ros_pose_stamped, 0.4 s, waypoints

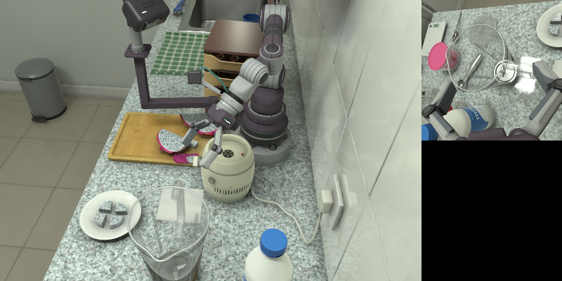R 349 -152 286, 53 -55 -65, -84 -46 -29, 92. Camera 843 -68 773, -74 -7 -67, -10 99 0
pose: {position: {x: 0.3494, y: -0.1522, z: 0.2858}, orientation: {x: 0.750, y: -0.510, z: 0.412, w: 0.085}}
gripper: {position: 0.0920}

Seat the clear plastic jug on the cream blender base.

pose: {position: {x: 0.3607, y: -0.1883, z: 0.2675}, orientation: {x: 0.731, y: -0.516, z: 0.422, w: 0.144}}
